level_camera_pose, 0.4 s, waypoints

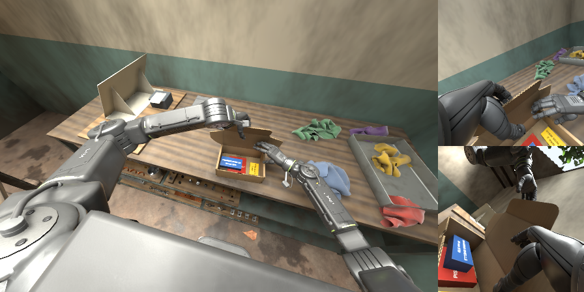R 192 569 379, -51 70 51, -50 -72 48, 81, tips 9 -5 104, 17 87 105, 3 89 105, -10 90 102, -20 87 86. L 104 417 387, 38 92 -7, -38 8 -92, 46, tips 13 -11 104, 17 -70 106, 3 -70 105, -11 -69 102, -23 -70 92. Base. Head 15 53. Camera 1487, 0 80 61, 100 0 0
R548642345449570551450428548081t500500500i500500500m500500500r500500500l500500500 L526604347538592493462508408046t500500500i500500500m500500500r500500500l500500500 B500500500 E500500

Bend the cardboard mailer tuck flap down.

R548643345449570550450428549080t501490497i500502499m500501500r499500500l494502499 L524617340523597507450518415043i501504499m500503501r501501500
